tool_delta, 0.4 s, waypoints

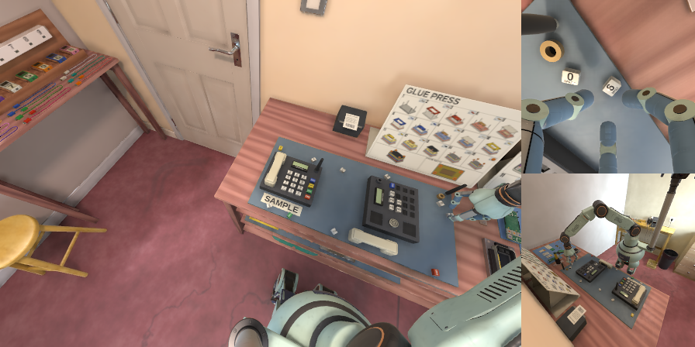R 699 653 198, -2 100 0, 4 0 -100, 34, tips 0 -25 147, 21 12 146, -22 12 147. Base. Camera 1508, 0 88 48, 100 0 0

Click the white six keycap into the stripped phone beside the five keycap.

R512503508500501509500t500500500i500501500m500500500 B500500500
